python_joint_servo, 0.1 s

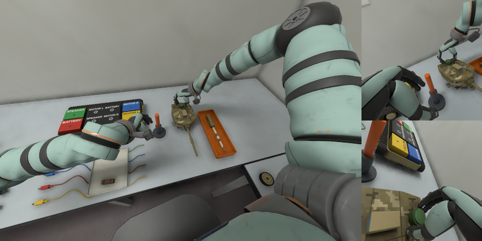R joints 121 56 -147 94 25 8 91, 576 -232 864, 0 0 -100, 78 63 0, 39, tips 13 13 105, 17 65 105, 3 65 105. L joints 69 37 -58 131 63 -102 131, 418 -42 952, 2 -46 -89, -99 10 -8, 47, tips 13 -10 104, 17 -69 106, 3 -69 105. Torso joints 208. Base. Head -22 43. Camera 157 -32 1322, 55 -27 -79, -37 -93 6
right.servo_j([2.104, 0.983, -2.558, 1.649, 0.436, 0.138, 1.584])
right.gripper.move(0.039)
right.move_thumb(0.013, 0.013, 0.105)
right.move_index(0.017, 0.065, 0.105)
right.move_middle(0.003, 0.065, 0.105)
left.servo_j([1.212, 0.642, -1.017, 2.292, 1.108, -1.778, 2.292])
left.gripper.move(0.047)
left.move_thumb(0.013, -0.010, 0.104)
left.move_index(0.017, -0.069, 0.106)
left.move_middle(0.003, -0.069, 0.105)
torso.move(0.208)
base.move(0.000, 0.000, 0.000)
head.move(-0.383, 0.751)

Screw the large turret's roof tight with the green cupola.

right.servo_j([2.088, 0.981, -2.554, 1.606, 0.352, 0.238, 1.535])
right.move_index(0.018, 0.065, 0.105)
left.servo_j([1.211, 0.642, -1.018, 2.291, 1.107, -1.777, 2.291])
left.move_thumb(0.013, -0.009, 0.104)
left.move_index(0.017, -0.068, 0.106)
left.move_middle(0.003, -0.068, 0.105)
